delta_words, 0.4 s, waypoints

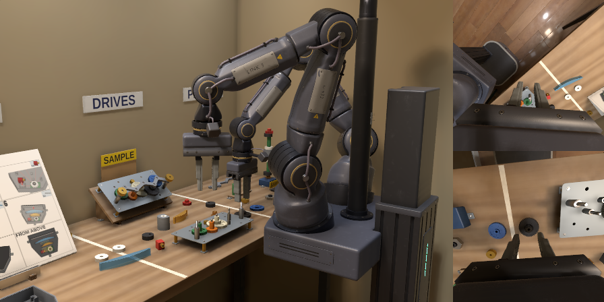R 52 458 1520, 0 100 0, -60 0 -80, 38. L -44 303 1101, 0 100 1, -100 0 -10, 23. Camera 524, 0 20 98, 100 0 0

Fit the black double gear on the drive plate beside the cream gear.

R right 1 down 45 near 4 tipaway 0 L right 0
